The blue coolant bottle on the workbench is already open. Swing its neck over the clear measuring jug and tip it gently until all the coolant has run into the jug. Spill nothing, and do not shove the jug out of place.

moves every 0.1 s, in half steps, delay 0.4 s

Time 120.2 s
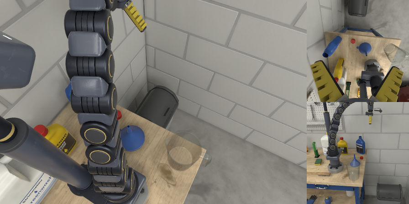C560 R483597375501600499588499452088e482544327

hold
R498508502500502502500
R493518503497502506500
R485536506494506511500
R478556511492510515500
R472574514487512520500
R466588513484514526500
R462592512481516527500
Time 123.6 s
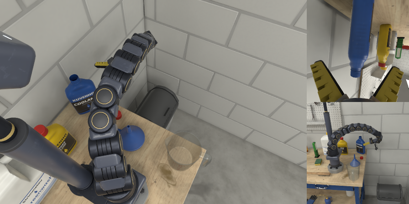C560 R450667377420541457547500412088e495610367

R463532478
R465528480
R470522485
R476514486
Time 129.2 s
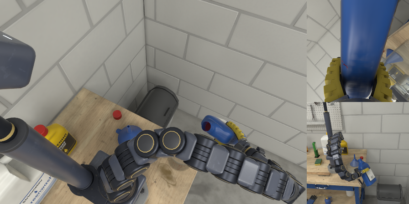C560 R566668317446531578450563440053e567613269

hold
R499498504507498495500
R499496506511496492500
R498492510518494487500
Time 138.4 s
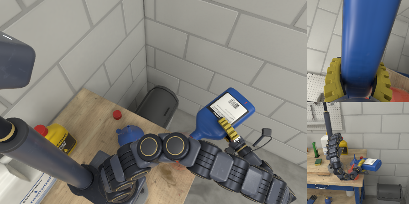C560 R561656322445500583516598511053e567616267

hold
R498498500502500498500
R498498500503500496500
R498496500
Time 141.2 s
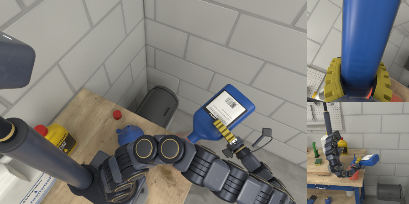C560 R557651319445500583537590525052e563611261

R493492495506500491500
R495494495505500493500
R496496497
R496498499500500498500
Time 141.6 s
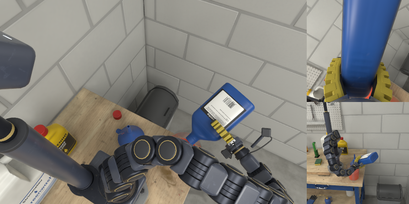C560 R555649318445500583543586529052e561610260

R498500500
hold
hold
hold
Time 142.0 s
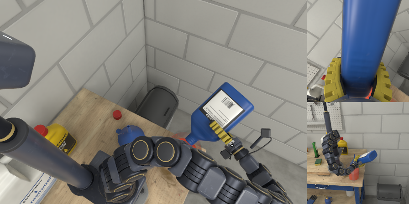C560 R554648318445500583547583531052e560609258

hold
hold
hold
hold
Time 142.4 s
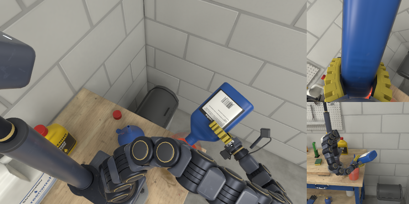C560 R554648318445500583547583531052e560609258

hold
hold
hold
hold
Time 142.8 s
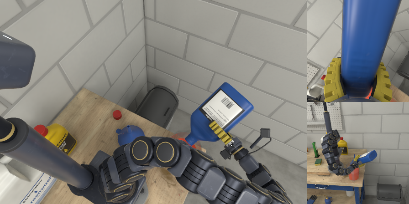C560 R554648318445500583547583531052e560609258

R504502503497500504500
R507506505494500509500
R511512508492500515500
R517518511486500522500
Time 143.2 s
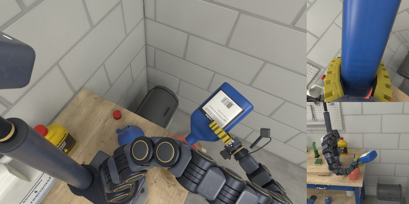C560 R554648318445500583547583531052e560609258

R520522513481500527500
R520524513481500529500
R516526513481500531500
R512524514479500531500
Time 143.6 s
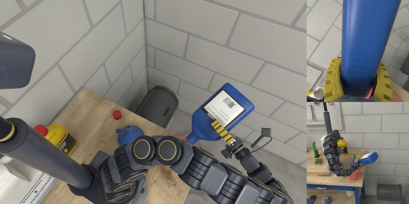C560 R557651319445500583537589525052e562611261

R508516515479500531500
R499510516479500533500
R493504519479500533500
R491498521479502531500
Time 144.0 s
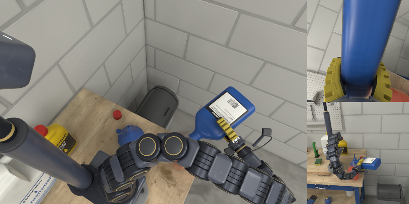C560 R560655322445500583518598512052e566615266

R482494525479500531500
R471494530479498531500
R466494535479498531500
R460490538479496531500
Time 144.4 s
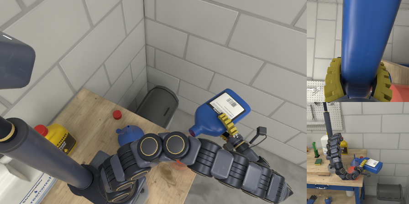C560 R559657326445500584491599494052e567616269

R453490539479492529500
R447492540479488529500
R441494541477486529500
R439494543478484525500
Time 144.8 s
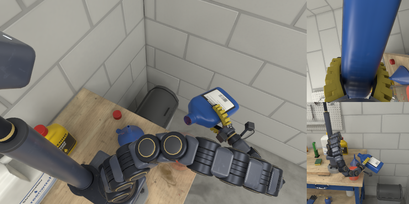C560 R552656334443500582468592478052e566613274

R435494542478480523500e493484568
R431494540478478523500e490486575
R427496539478478521500
R425496539479476519500
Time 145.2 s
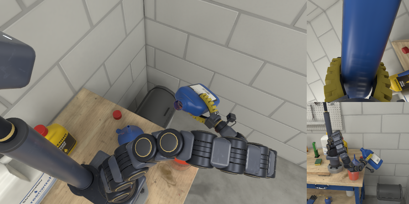C560 R539654343435501576453578459052e565611284

R423498536477474517500
R422498534477472515500
R420500532478472513500
R422502532478472511500
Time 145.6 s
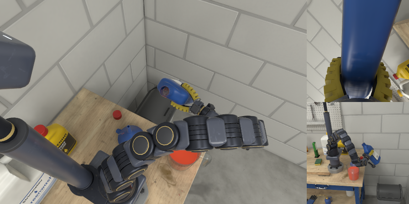C560 R526653351424501565450564441052e563609296

R420504530478470509500
R419504526479468507500
R417506523479468507500
R417508523479470505500
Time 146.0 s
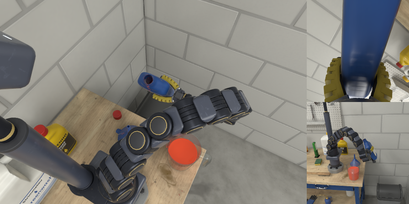C560 R508653358412503547459546421052e556607314

R418508521481468503500
R418510517482468501500
R418512517482468501500
R419514515482466499500
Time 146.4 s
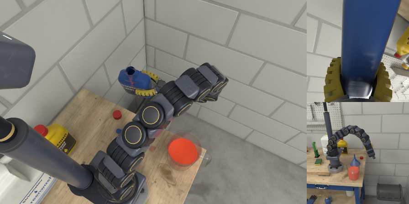C560 R490655364403504524478530407052e545607333

R419518512484466497500
R419518512484466497500
R416522507484466497500
R416528505488466496500
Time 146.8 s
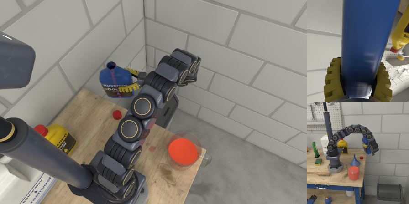C560 R472657368400504499502516401052e529609350

R415536503492464497500
R415546501494466497500
R432552497496476497500
R452554494498488500500
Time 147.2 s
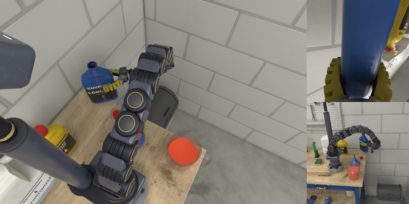C560 R452662370405505469531504405052e507617365

R474542498500496500500
R490528496
R498514500
R500508500
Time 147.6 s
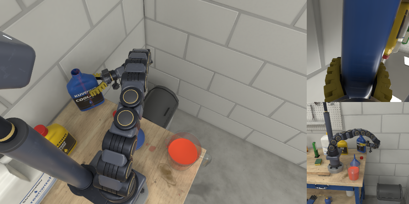C560 R438672370413505452548501413052e494627371

hold
hold
R502500502500500500533
hold
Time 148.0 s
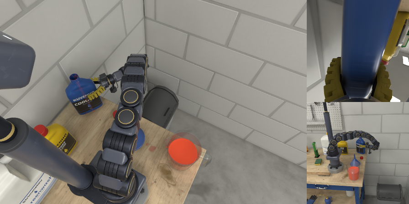C560 R435677369413505451549500413052e492634372

R500500500
hold
R502500500
R509500506
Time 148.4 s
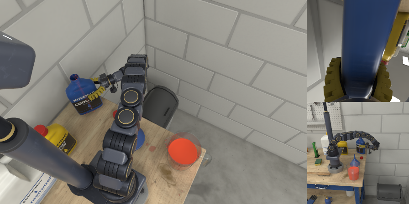C560 R436678369413505451549501413074e492634372

R519498511
R534490517
R547482526
R558468531
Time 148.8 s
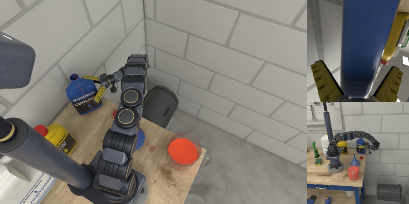C560 R436678370413505451549501413088e493634372

R559454534
R547452526
R530460517e532482493
R522466512500500500500e537496486
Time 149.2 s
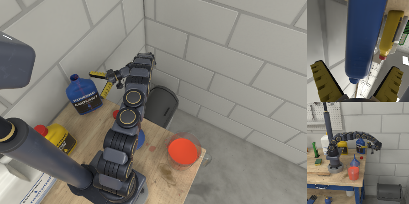C560 R446673375413505451549501413088e500633372

R517472509e533504483
R509478506e523506485
Re511504492
hold
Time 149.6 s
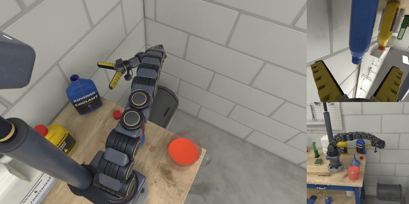C560 R454664380413506451549501413088e508629371

hold
hold
hold
hold
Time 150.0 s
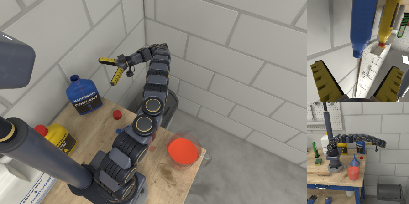C560 R455661380413505451549501413088e511630369

hold
hold
hold
hold
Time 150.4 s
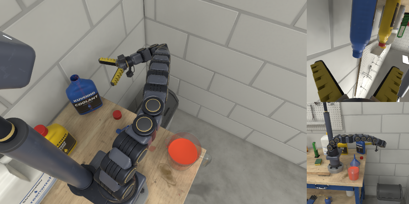C560 R455661380413505451549501413088e511630369

hold
hold
hold
hold
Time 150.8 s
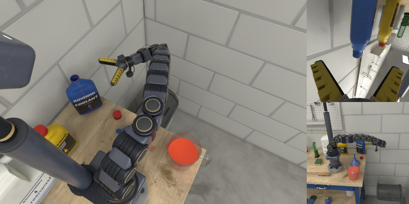C560 R455662380413505451549501413088e511630369

hold
hold
hold
hold
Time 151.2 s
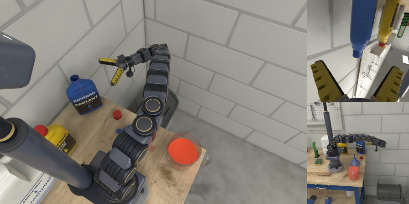C560 R455662380413505451549501413088e511630369

hold
hold
hold
hold
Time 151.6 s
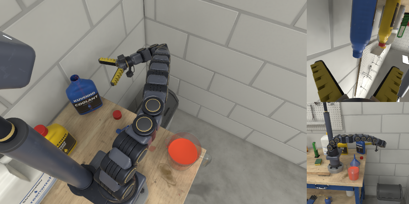C560 R455662380413505451549501413088e511630369

hold
hold
hold
hold
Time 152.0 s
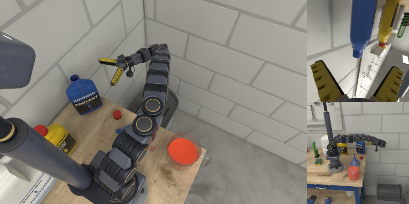C560 R455662380413505451549501413088e511630369

done
